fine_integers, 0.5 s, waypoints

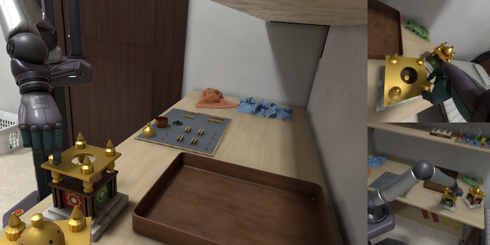R 692 -60 173, 0 1 -100, 100 0 0, 16, tips 15 25 124, 15 69 126, 6 44 73, -10 40 66, -22 40 58. Camera 1263 -113 472, -77 52 -37, 53 84 8
69219,-5955,17342,-22170,-22240,-127,1605,1489,2527,12411,1519,6876,12565,583,4387,7323,-979,4007,6566,-2177,4043,5779

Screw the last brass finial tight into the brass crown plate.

69272,-5908,16914,-22167,-22240,-128,1623,1419,2589,12414,1505,6822,12560,618,4406,7306,-985,4060,6498,-2133,3940,5909
